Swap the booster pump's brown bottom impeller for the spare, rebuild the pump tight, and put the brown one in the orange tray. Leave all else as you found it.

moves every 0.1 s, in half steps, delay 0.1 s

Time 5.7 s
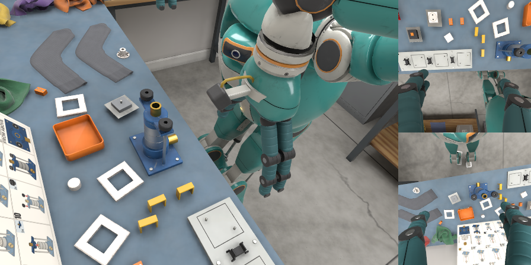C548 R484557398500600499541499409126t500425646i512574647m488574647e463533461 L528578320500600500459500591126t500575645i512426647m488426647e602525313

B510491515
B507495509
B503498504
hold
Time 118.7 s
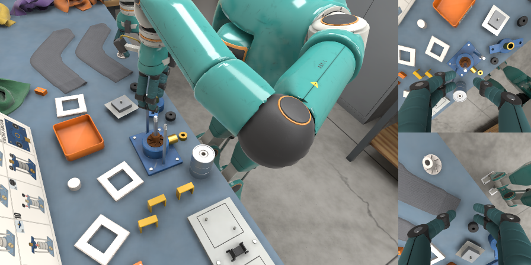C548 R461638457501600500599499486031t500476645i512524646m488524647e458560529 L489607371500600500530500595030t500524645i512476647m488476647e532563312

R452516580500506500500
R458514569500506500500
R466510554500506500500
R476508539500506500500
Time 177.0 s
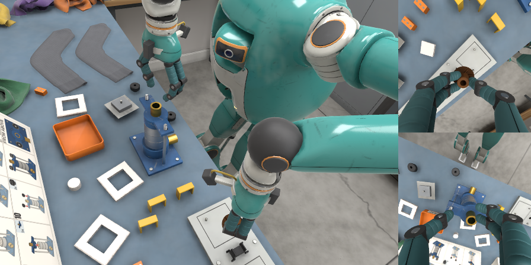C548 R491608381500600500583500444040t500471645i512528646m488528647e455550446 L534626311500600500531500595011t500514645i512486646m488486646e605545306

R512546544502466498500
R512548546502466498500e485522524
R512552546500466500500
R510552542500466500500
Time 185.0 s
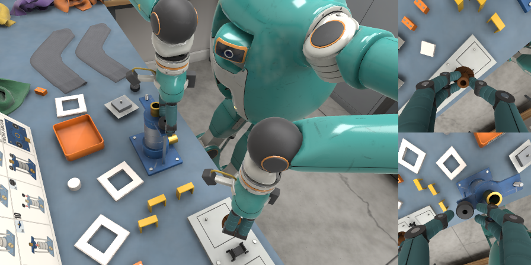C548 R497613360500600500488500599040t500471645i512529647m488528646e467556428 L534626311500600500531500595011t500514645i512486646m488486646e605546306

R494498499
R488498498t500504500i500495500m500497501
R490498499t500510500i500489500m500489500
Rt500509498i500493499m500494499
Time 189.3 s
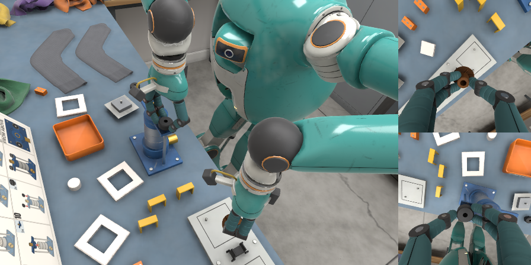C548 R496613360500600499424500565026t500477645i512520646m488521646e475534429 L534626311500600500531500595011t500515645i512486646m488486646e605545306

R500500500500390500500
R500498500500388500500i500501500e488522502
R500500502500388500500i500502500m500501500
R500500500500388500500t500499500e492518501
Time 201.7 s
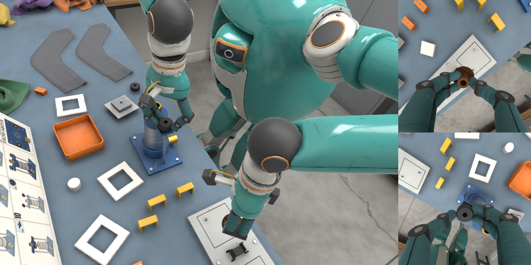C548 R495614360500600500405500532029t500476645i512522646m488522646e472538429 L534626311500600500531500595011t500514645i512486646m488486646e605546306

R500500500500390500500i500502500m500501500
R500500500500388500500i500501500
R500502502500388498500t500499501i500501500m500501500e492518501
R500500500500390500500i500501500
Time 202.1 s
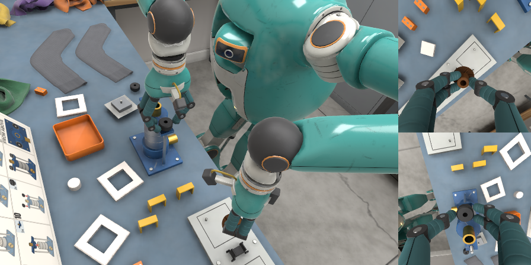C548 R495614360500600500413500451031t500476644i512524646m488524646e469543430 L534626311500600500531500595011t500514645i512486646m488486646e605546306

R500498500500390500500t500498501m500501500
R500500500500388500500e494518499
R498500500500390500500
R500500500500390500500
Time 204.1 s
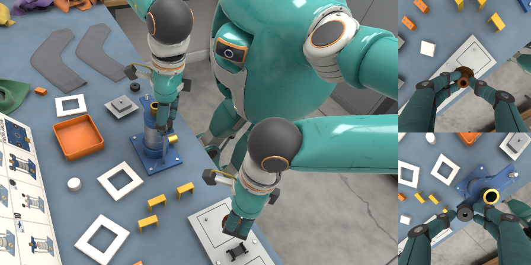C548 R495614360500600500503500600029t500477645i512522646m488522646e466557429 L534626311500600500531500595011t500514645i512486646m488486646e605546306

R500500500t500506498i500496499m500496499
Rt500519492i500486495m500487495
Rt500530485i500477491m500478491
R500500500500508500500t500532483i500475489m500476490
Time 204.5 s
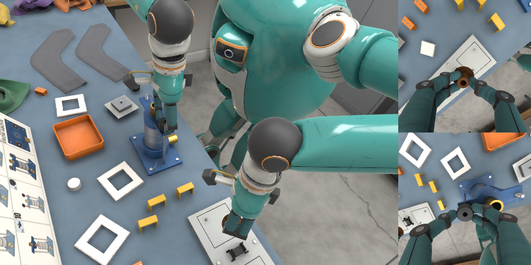C548 R495614360500600500474500597024t500479645i512520646m488520646e466558429 L534626311500600500531500595011t500514645i512486646m488486646e605545306

R498498500500546500500t500532483i500475489m500476490e502490502
R498498500500588500500i500475489
R498498500500606500500
R498498502500610500500e498490502
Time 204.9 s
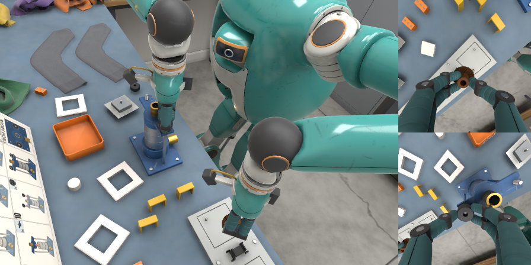C548 R495614360500600500508500600022t500480644i512519646m488519646e467557429 L534626311500600500531500595011t500514645i512486646m488486646e605545306

R500498502500612500500
R500498502500610502500
R500498502500610502500e502488502
R500498502500612500500
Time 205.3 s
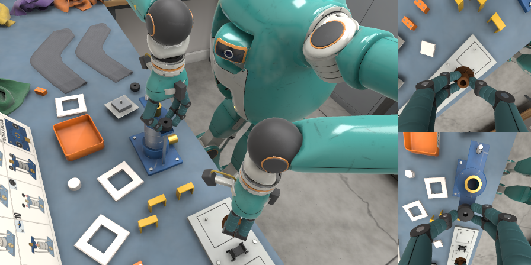C548 R495614360500600500579500562022t500480644i512519646m488519646e467555429 L534626311500600500531500595011t500514645i512486646m488486646e605545306

R500498502500612500500
R502498502500610500500e502486500
R502498502500610500500
R502498502500610502500
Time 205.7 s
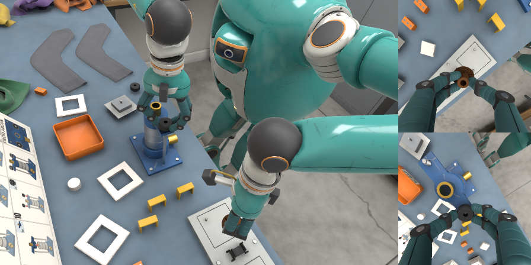C548 R495614360500600500598500483022t500480644i512519646m488519646e467553429 L534626311500600500531500595011t500514645i512486646m488486646e605546306

R502500502500612502500e504484501
R502500500500612500500
R502498500500612500500
R502498500500612500500e504484501
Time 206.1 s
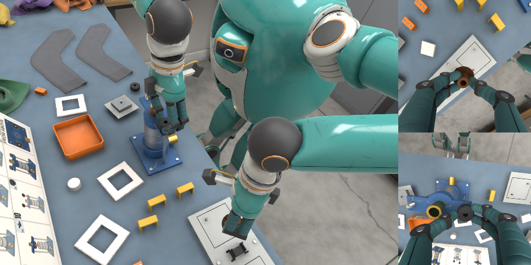C548 R495614360500600500553500415022t500480644i512519646m488518645e467550429 L534626311500600500531500595011t500514645i512486646m488486646e605545306

R502500500500610500500
R502500500500610500500
R502498498500612500500e508480497
R502498498502612500500
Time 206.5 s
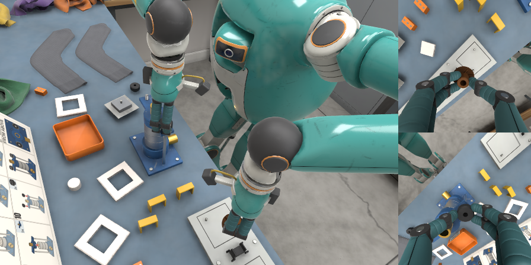C548 R495614360500600500473500404022t500480644i512519646m488519645e468548430 L534626311500600500531500595011t500514645i512486646m488486646e605545306

R502500498502610500500
R500500498500610500500e508480497
R500500498500612500500
R500500498500612500500
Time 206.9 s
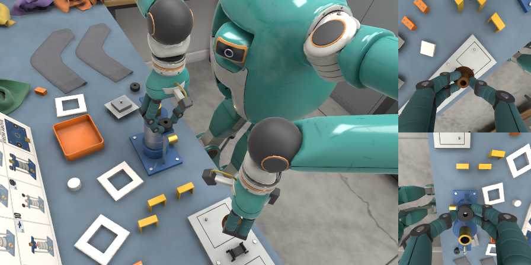C548 R496614360500600500411500455022t500480644i512519646m488518645e470543429 L534626311500600500531500595011t500514645i512486646m488486646e605546306

R500500498500612500500e514474498
R498500498500610500500t500524489i500480492m500482493
R498500498502610500500t500509497i500493498m500494498
R498500500502596500500t500499500i500501500m500501500
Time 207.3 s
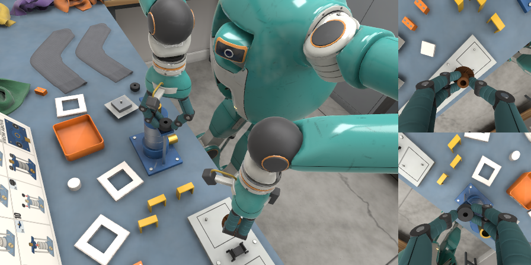C548 R496614360500600499407500537022t500480644i512519646m488519646e472538429 L534626311500600500531500595011t500514645i512486646m488486646e605545306

R498500500500520500500t500498500i500502500m500502500
R500500500500440500500t500497500i500503500m500503500e492512503
R500500502500402500500
R500500502500394500500e490516503
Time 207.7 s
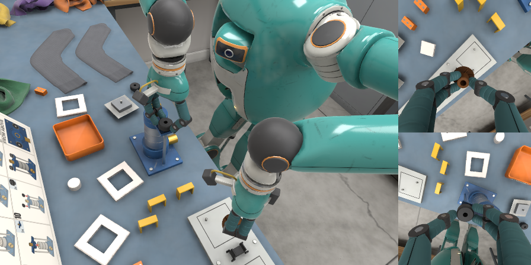C548 R496614360500600500415500552028t500477645i512522646m488521646e473538429 L534626311500600500531500595011t500514645i512486646m488486646e605546306

R500500502500394498500
R500500500500396498500i500501500m500501500
R500502500500396500500t500499500m500502500e492518501
R500500500498394500500i500502500
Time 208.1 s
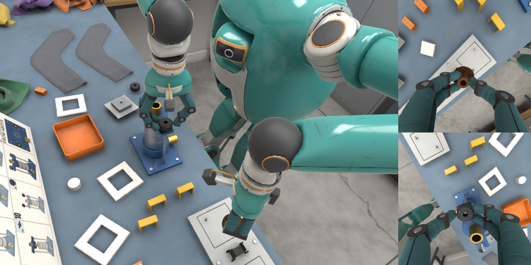C548 R496614360500600500403500476030t500476645i512523646m488522646e470543429 L534626311500600500531500595011t500514645i512486646m488486646e605545306

R500498500500394500500m500502501
R498500502500394500500t500499501e494514501
R500500502500394500500
R500500500500396500500
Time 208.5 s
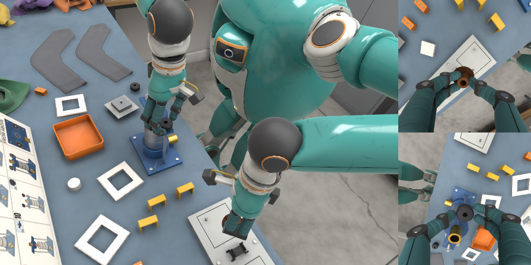C548 R495614360500600500450500414033t500475645i512525646m488525647e469546430 L534626311500600500531500595011t500514645i512486646m488486646e605545306

R500500500500396498500e496514497
R498500500500396500500
R498500498500394500500
R500500500500394500500e498512498
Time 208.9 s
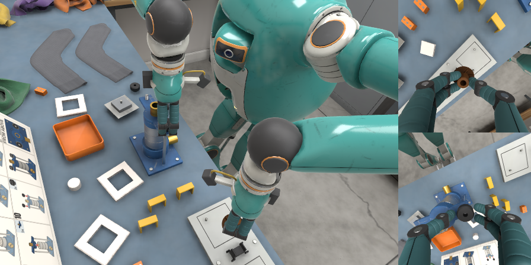C548 R495614360500600500525500403034t500474646i512525646m488525647e467549430 L534626311500600500531500595011t500514645i512486646m488486646e605546306

R500500500500394500500
R500500498500394500500
R500502498500396500500e500510498
R500500500500396500500
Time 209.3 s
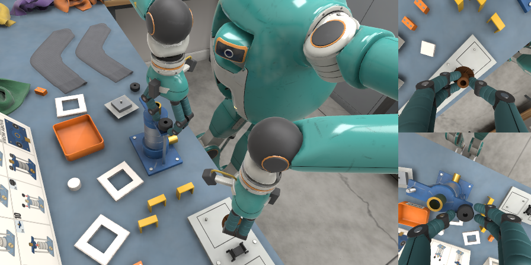C548 R495614360500600500587500451034t500474646i512525646m488525647e467553429 L534626311500600500531500595011t500514645i512486646m488486646e605545306

R500500500500394500500
R500502498500394500500e500508498
R500500498500394500500
R500498500500394500500
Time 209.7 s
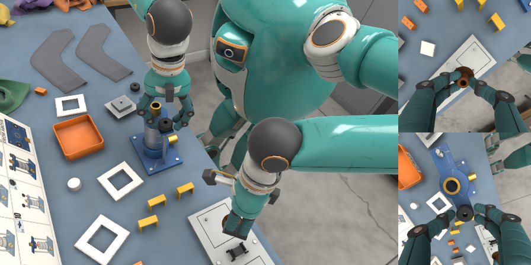C548 R495614360500600500596500527034t500474646i512525646m488525647e467554429 L534626311500600500531500595011t500514645i512486646m488486646e605546306

R500500500500396500500
R500500500500396500500t500505500i500497501m500495500e500504498
R502500500500394500500t500506500i500496501
R502500498500402500500t500506500m500494500
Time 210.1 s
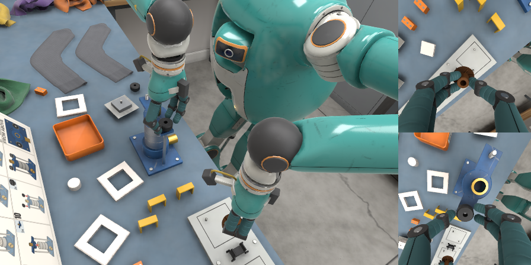C548 R495614360500600500548500588033t500475646i512525646m488524647e466556429 L534626311500600500531500595011t500514645i512486646m488486646e605546306

R502500500500438500500t500501500i500494500m500495500
Rt500508497i500495498m500495498
Rt500519492i500486495m500487495
Rt500522490i500486494m500487494
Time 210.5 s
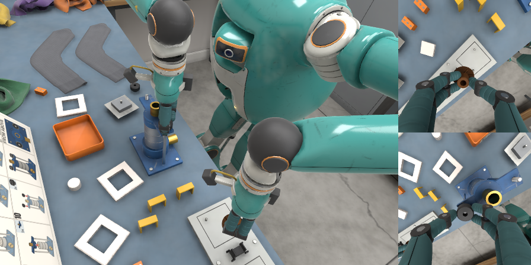C548 R496614360500600500503500600025t500478646i512521647m488519647e466558429 L534626311500600500531500595011t500514645i512486646m488486646e605545306

R498500500500508500500t500521492m500487496
R498498500500542500500t500520492m500487496e500490500
R498498502500578500500t500524489i500483494m500483494
R498498502500596500500t500527487i500480492m500480492
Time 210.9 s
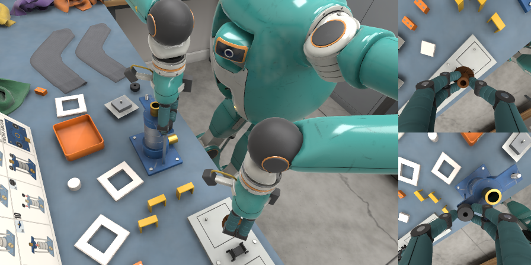C548 R495614360500600500516500599023t500480645i512520646m488519646e467557429 L534626311500600500531500595011t500514645i512486646m488486646e605545306

R498498502500600500500t500529485i500478491m500479491
R500498502500600500500t500529486e502488500
R500498502500600500500t500528486i500479492m500480492
R499498504500600500500
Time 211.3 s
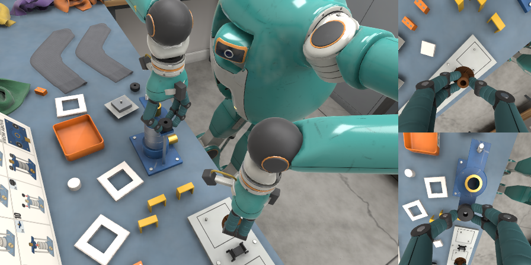C548 R495614360500600500578500563022t500480645i512520646m488518646e466556429 L534626311500600500531500595011t500514645i512486646m488486646e605545306

R499498504500600500500e500490502
R502498502502600500500
R502498502502600500500e504486501
R502498502500600500500
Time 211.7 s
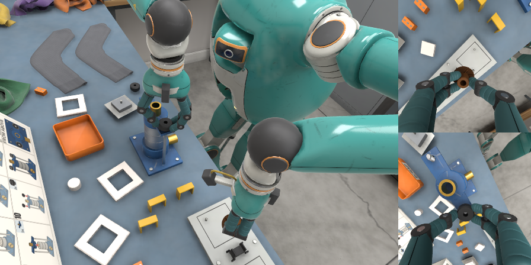C548 R495614360500600500600500492022t500480645i512520646m488518646e467554429 L534626311500600500531500595011t500514645i512486646m488486646e605545306

R504498503500600500500
R504498503500600500500e502486500
R504498503500592500500
R504498501500558500500
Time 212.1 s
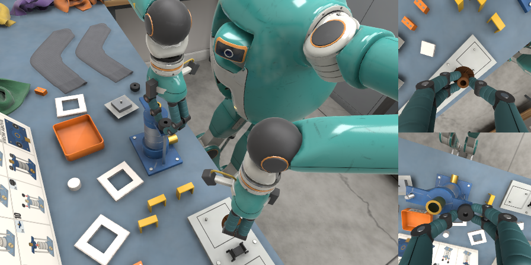C548 R495614360500600500567500426022t500480645i512520646m488518646e467551429 L534626311500600500531500595011t500514645i512486646m488486646e605546306

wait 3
Rt500515495i500489497m500490497
Rt500501500i500499500m500499500
Rt500499500i500501500m500501500
Rt500498500i500503500m500503500
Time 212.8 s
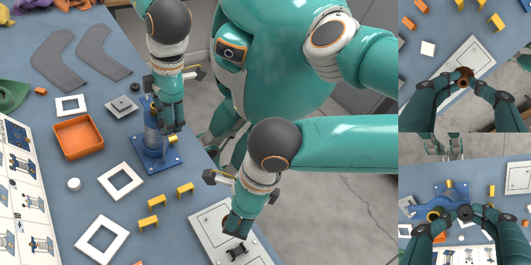C548 R495614360500600500546500411024t500479646i512521647m488519646e467551430 L534626311500600500531500595011t500514645i512486646m488486646e605545306

Rt500497499i500504499m500504499
Ri500503500m500503500
Rm500502500
hold
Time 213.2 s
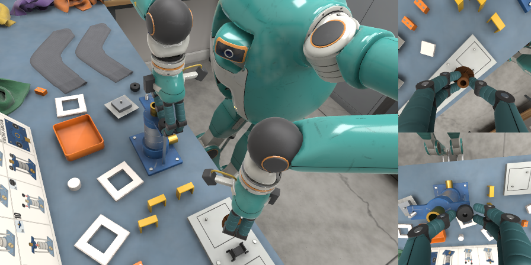C548 R495614360500600500547500411031t500475645i512524646m488523646e467551429 L534626311500600500531500595011t500514645i512486646m488486646e605545306

R500492500t500499500m500501500
R500474500m500502500
R497458504500498500500t500496500i500503500m500505500
R495450507500492500500
R491456521500482500500i500503500
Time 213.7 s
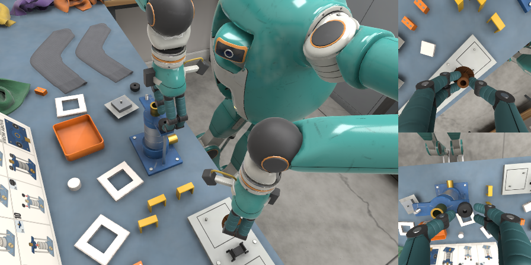C548 R495609360500600500547500412034t500474645i512525646m488525646e467548430 L534626311500600500531500595011t500514645i512486646m488486646e605546306

R484470540500470500500e477480533
R474490559500464500500e463490549
R465510576502462500500e450504566
R463526588502462500500e447516575
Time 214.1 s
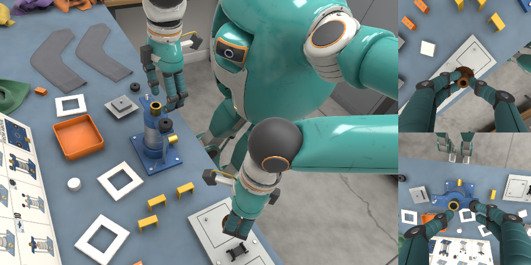C548 R492602369500600500564500423040t500471645i512528647m488528646e462544438 L534626311500600500531500595011t500514645i512486646m488486646e605545306

R461534591500462500500e448520584
R461538589500462500500e454522586
R461546589502462498500e460530585
R463544588502462498500e468528586 Lt500484493m500511496
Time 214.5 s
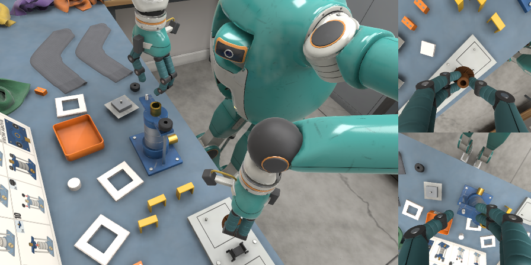C548 R483610388500600500583500445040t500471645i512528647m488528646e451549456 L534626311500600500531500595011t500514645i512486646m488486646e605546306

R464548586500464500500e473530589
R464550586500464500500e482528586
R464550584502462500500
R466552582502462500500
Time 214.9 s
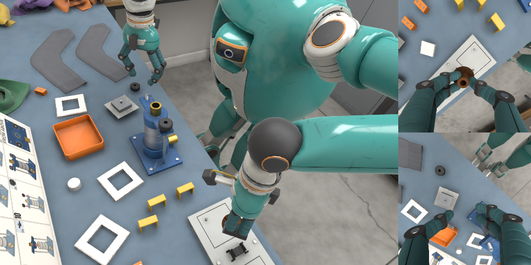C548 R475620407500600500596500470040t500471645i512528647m488528646e445555476 L534626311500600500531500595011t500514645i512486646m488486646e605545306

R466558582500462500500
R467556576500462500500
R473556565500462500500
R481550548500466500500
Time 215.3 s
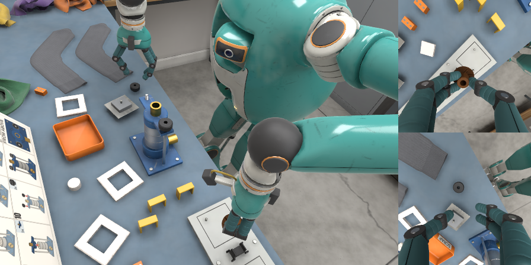C548 R468632425500600500600500499040t500471645i512528647m488528646e445561495 L534626311500600500531500595011t500514645i512486646m488486646e605545306

R488542529500470500500
R494530513502480500500
R497516506500492500500
R498506502500498500500
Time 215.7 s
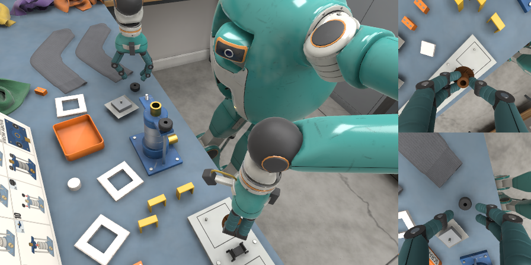C548 R465642433500600500598500521040t500471645i512528647m488528646e446566503 L534626311500600500531500595011t500514645i512486646m488486646e605545306

hold
hold
hold
R502516500
R502532502
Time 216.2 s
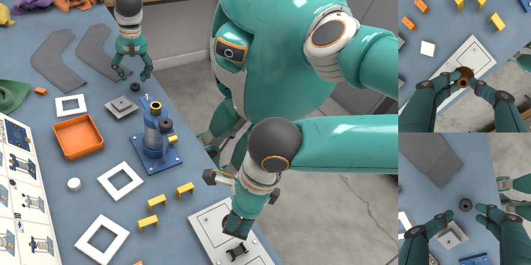C548 R465642433500600500598500522040t500471645i512528647m488528646e446566503 L534626311500600500531500595011t500514645i512486646m488486646e605545306

R499538504e499516496
R500536500t500503500i500496500m500497500
R500524500t500510500i500490500m500490500
R500510500t500507499i500494499m500494499
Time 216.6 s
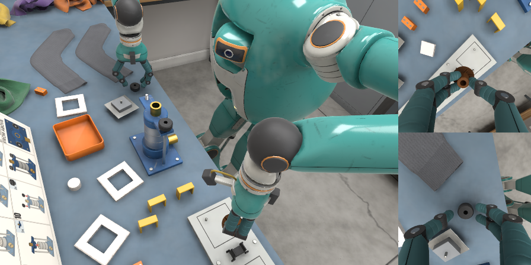C548 R465650433500600500598500522039t500472645i512527647m488528646e445570502 L534626311500600500531500595011t500514645i512486646m488486646e605546306

R500504500t500501500i500498500m500498500
Rt500500501i500498500m500499500
Rt500514496i500489497m500490497
Rt500527489i500479493m500480493
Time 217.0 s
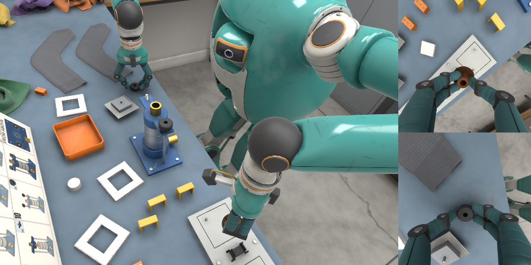C548 R465651433500600500598500522029t500476645i512522646m488522646e446571502 L534626311500600500531500595011t500514645i512486646m488486646e605545306

R500498500t500532483i500474489m500475490
R500490498500496500500m500475490
R503478496500490500500t500531483i500474488m500474489
R504472488500480500500t500530484
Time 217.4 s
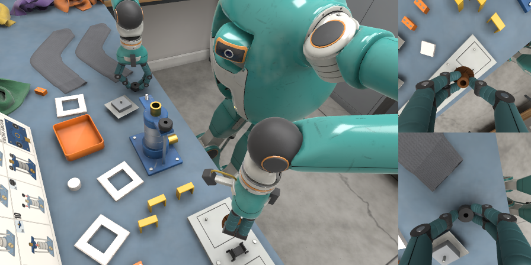C548 R465651433500600500597500523022t500481644i512519646m488520646e445570502 L534626311500600500531500595011t500514645i512486646m488486646e605546306

R507468479500470500500
R510462471500466500500
R513460465500464500500
R514456458500464500500 Lt500485493i500511496
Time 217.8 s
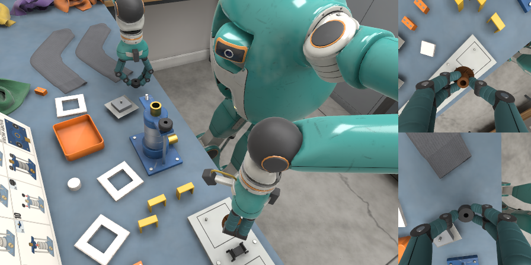C548 R466643429500600500591500542022t500481644i512519646m488520646e445567498 L534626311500600500531500595011t500514645i512486646m488486646e605546306

R515454454500464500500
R515456452500466500500
R515456452500466500500
R515456452500464500500e503474450
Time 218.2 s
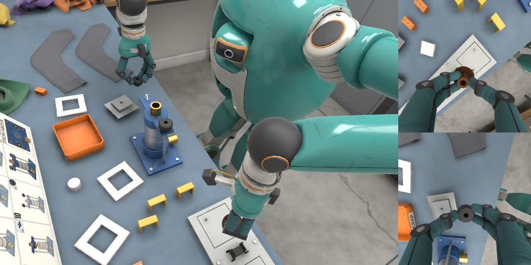C548 R470634419500600500576500565022t500481644i512519646m488520646e444562488 L534626311500600500531500595011t500514645i512485646m488486646e605546306

R517456450500464500500e505474448
R517458450500466500500e505478448
R517460450500466500500e507482450
R517458450500464500500e509482451
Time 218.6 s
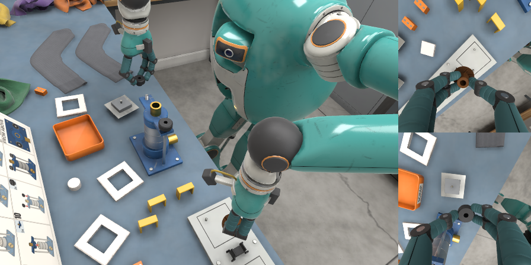C548 R473624408500600500556500583022t500481644i512519646m488520646e445557477 L534626311500600500531500595011t500514645i512485646m488486646e605546306

R517456450498464500500e513480449
R517462450500466498500
R515458450500466500500
R515462452498464500500
